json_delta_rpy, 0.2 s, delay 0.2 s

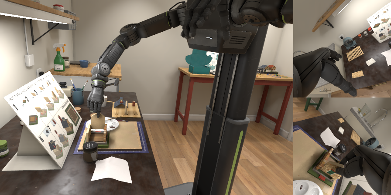R 528 -110 124, 6 0 -100, 31 95 2, 0, tips 13 30 105, 14 47 106, 6 37 56, -9 35 50, -18 34 45. L 399 375 486, 0 0 -100, -100 0 0, 81, tips 13 10 103, 18 -89 104, 3 -90 105, -11 -90 102, -24 -88 86. Base. Camera 667 704 478, -39 -87 -31, -92 39 7

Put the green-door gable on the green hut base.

{"right": {"position": {"x": 0.3, "y": 0.2, "z": -3.6}}}
